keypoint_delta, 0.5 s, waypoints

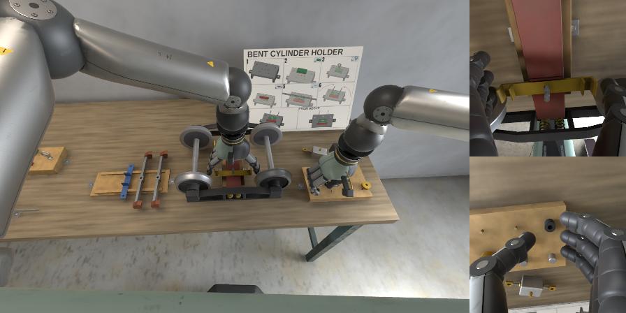R 267 603 327, -6 100 0, -100 -6 -4, 28, tips 0 -24 145, 23 22 146, 0 22 146, -23 22 146. L -4 581 375, 0 100 3, 99 0 -13, 126, tips 0 73 145, 23 -71 147, 0 -72 147, -23 -72 147. Base. Head 1 54. Camera 676, 0 81 58, 100 0 0

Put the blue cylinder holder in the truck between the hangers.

R500500500504500500495500499t500499500i500500500m500500500r500500500 L473428501478500520516498477t500488500i500512500m500512500r500511500 B500500500 E500500
